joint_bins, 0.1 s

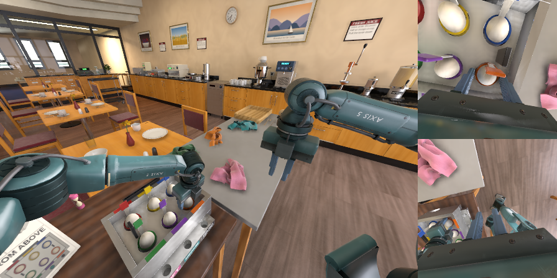R joints 115 76 -92 127 -71 104 -70, 322 -305 314, -1 0 -100, -84 -54 1, 22. L joints 92 -4 -109 75 -95 76 -67, 473 -68 114, 18 10 -98, 52 -85 1, 56. Torso joints 430. Base. Camera 115 -30 584, 82 -29 -49, -33 -94 0

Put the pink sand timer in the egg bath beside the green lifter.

128 128 128 128 128 128 128 51 129 128 129 129 129 129 128 130 128 128 128 128
